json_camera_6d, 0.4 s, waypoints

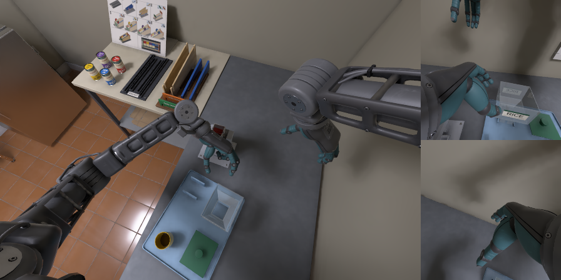R 255 4 482, -5 28 96, 87 48 -9, 96, tips 15 -12 123, 21 106 124, 4 106 125, -13 107 122. L 32 102 586, 0 92 39, -100 -3 9, 61, tips 15 -9 124, 23 -85 125, 7 -84 125, -10 -40 66. Base. Head 22 63. Camera 804, 0 -45 -89
{"right": {"position": [0.255, 0.004, 0.482], "rotation": [0.488, -0.831, 0.266, 0.871, 0.481, -0.094], "gripper": 0.096, "thumb": [0.015, -0.012, 0.123], "index": [0.021, 0.106, 0.124], "middle": [0.004, 0.106, 0.125], "ring": [-0.013, 0.107, 0.122]}, "left": {"position": [0.032, 0.102, 0.586], "rotation": [-0.091, 0.386, -0.918, -0.996, -0.031, 0.086], "gripper": 0.061, "thumb": [0.015, -0.009, 0.124], "index": [0.023, -0.085, 0.125], "middle": [0.007, -0.084, 0.125], "ring": [-0.010, -0.040, 0.066]}, "base": [0.000, 0.000, 0.000], "head": [0.386, 1.105]}

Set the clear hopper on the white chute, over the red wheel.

{"right": {"position": [0.255, 0.004, 0.482], "rotation": [0.488, -0.831, 0.266, 0.871, 0.482, -0.093], "gripper": 0.096, "thumb": [0.015, -0.012, 0.123], "index": [0.021, 0.106, 0.124], "middle": [0.004, 0.106, 0.125], "ring": [-0.013, 0.107, 0.122]}, "left": {"position": [0.060, 0.170, 0.560], "rotation": [-0.396, 0.377, -0.837, -0.876, -0.429, 0.221], "gripper": 0.061, "thumb": [0.015, -0.008, 0.125], "index": [0.023, -0.085, 0.125], "middle": [0.006, -0.085, 0.125], "ring": [-0.010, -0.040, 0.065]}, "base": [0.000, 0.000, 0.000], "head": [0.384, 1.105]}
